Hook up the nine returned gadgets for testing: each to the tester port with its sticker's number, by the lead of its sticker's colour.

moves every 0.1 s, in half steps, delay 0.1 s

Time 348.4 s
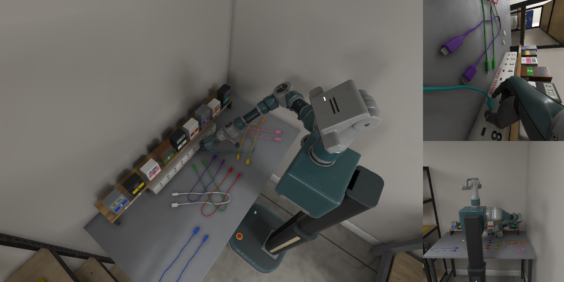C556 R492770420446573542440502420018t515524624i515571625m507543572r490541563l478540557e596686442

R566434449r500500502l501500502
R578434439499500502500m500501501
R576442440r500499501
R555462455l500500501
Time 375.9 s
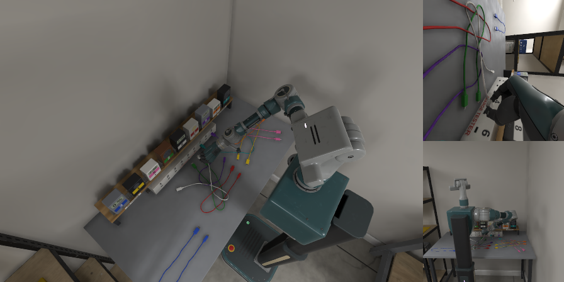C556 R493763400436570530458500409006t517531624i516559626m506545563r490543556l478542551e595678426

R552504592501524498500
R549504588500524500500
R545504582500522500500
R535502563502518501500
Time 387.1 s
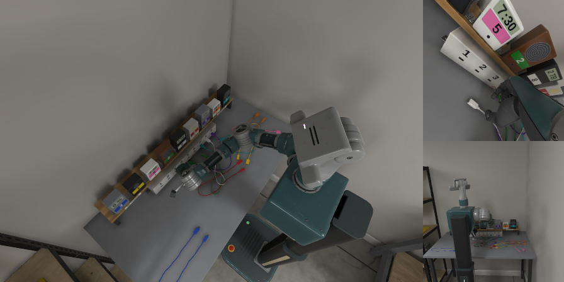C556 R469766369519597518433500575016t515525624i515569626m506544574r490540566l479539560e542705392

R496520488500496500500
R492540477500494500500
R493548475500494500500
R492542482500496500500
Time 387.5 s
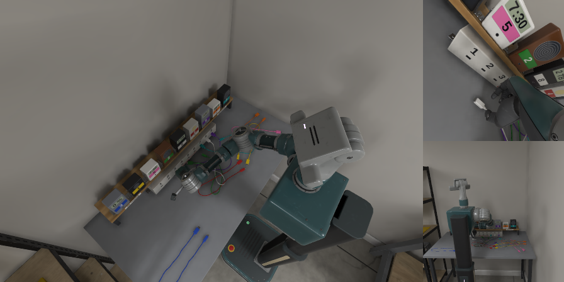C556 R468773366519597518431500572016t515525624i515569626m506544574r490540566l479539560e541708388

R497526490
R500508496
hold
hold
R501502498t500504500i500495500
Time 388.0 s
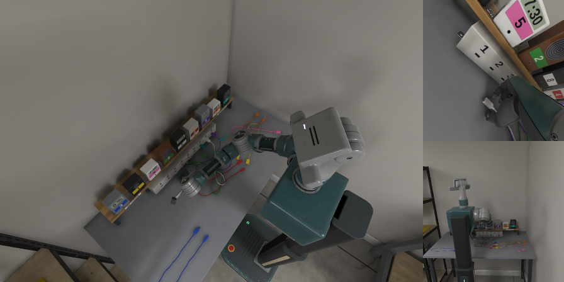C556 R468776365519597518430500572016t515525624i515569626m506544574r490540566l479539560e541709386

R501504498500498500500
R501506498500496500500i500495500
R501506498t500503501i500494500
Rt500503500i500494500
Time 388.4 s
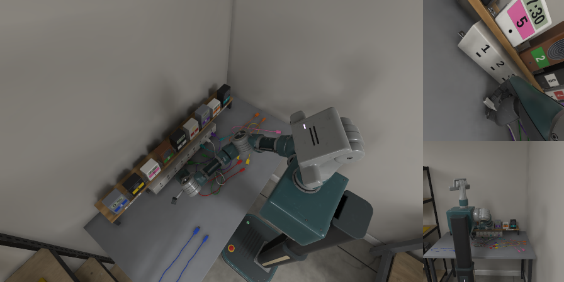C556 R467777365518597518429500571009t515529624i515564626m506544574r490540566l479539560e541709386

Rt500504500i501494500
R503506499t500506500i501493500
Ri501493499
R503504497t500502500i501492499
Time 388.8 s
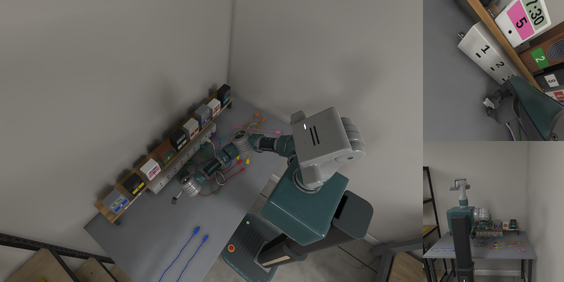C556 R467777365518597519429499571003t515533625i515559627m506544574r490540566l479539560e541709386

Rt501505498i502491497m500500499l500500499
Rt501511496i502486495m500500497r500500497l500500498
Rt501517494i503482492l501500497
Rt502516494i503483493m500500497r500500497
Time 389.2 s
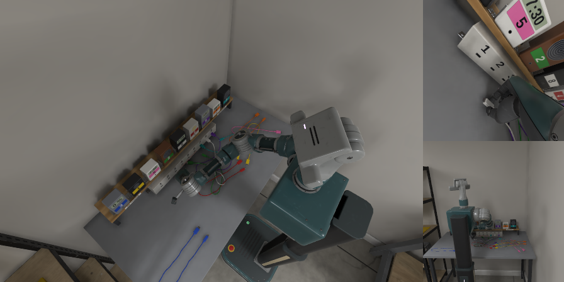C556 R467777365518597519429500571001t515534624i516557626m506544572r490540564l479539558e541709386

Rt502516494m500500497r500500497l501501497
Rt502516495m500500497r500500497
R502490494m500500497r500500497l500500498
R507474488498498499500m500500497r500500497l500500498
